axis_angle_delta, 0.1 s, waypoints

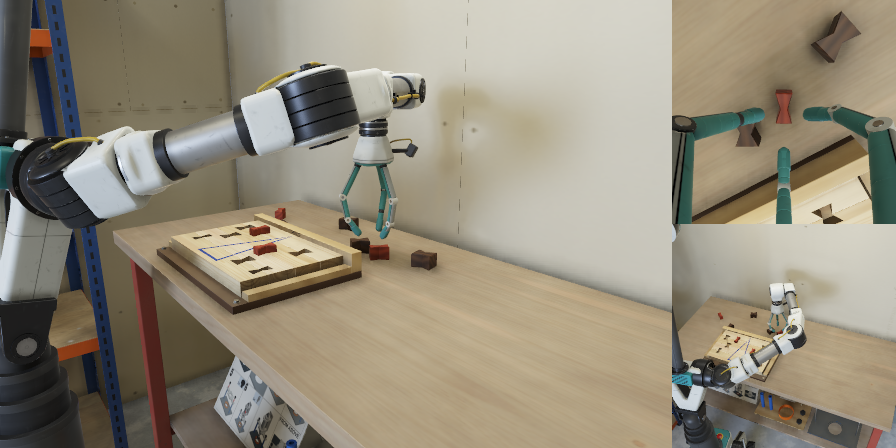R 624 -334 916, 0 0 -100, -95 -32 0, 50, tips 0 -32 200, 27 15 200, -27 16 199. Base. Camera -182 -1017 1215, 69 68 -26, 70 -71 -2

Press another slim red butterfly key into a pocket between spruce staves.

position: 0.0 0.0 -0.6; rotation: -0.35 -0.93 -0.13 0.4; gripper: 4.9; index: -0.1 0.0 0.0; middle: 0.1 0.0 0.0
base: 0.0 0.0 0.0
